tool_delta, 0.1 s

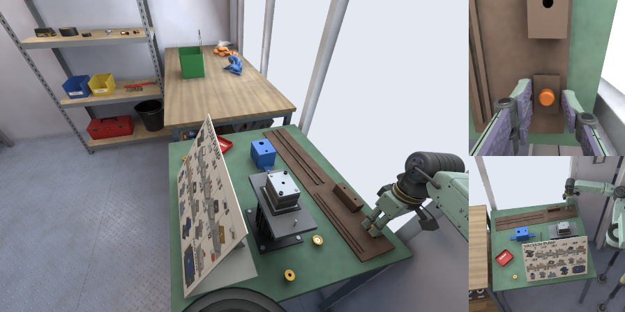R 430 546 294, 0 100 0, 95 0 33, 34. Base. Head 0 42. Camera 586, 0 67 74, 100 0 0

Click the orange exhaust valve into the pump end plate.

R500500500500500500466 B500500500
